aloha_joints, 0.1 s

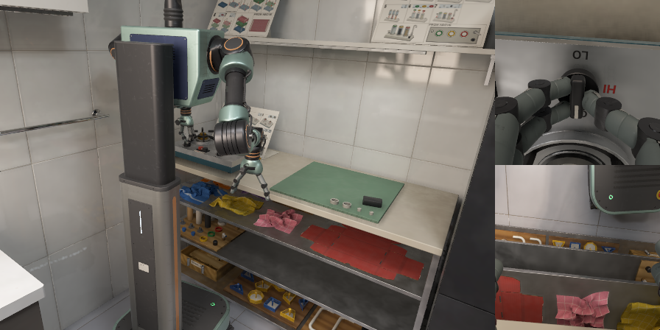R joints -52 19 135 12 -81 -76, 151 -276 868, 1 0 -100, 0 100 0, 126, tips 0 -75 146, 12 74 147, -12 74 147. L joints 30 9 64 10 -94 -103, 571 304 887, 0 -4 -100, 17 99 -4, 6, tips 0 11 145, 12 -12 147, -12 -12 146. Torso joints 837. Base. Camera -1010 -768 1446, 86 38 -34, 42 -91 5
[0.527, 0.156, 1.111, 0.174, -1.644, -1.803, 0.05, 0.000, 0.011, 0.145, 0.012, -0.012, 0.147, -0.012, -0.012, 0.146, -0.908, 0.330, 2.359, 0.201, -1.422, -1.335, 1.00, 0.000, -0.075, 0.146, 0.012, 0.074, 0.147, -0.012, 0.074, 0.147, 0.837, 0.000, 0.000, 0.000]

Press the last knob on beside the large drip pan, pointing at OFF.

[0.527, 0.157, 1.110, 0.174, -1.640, -1.804, 0.00, 0.000, -0.008, 0.135, 0.012, 0.005, 0.140, -0.012, 0.004, 0.140, -0.906, 0.328, 2.359, 0.200, -1.425, -1.337, 1.00, 0.000, -0.075, 0.146, 0.012, 0.074, 0.147, -0.012, 0.074, 0.147, 0.837, 0.000, 0.000, 0.000]
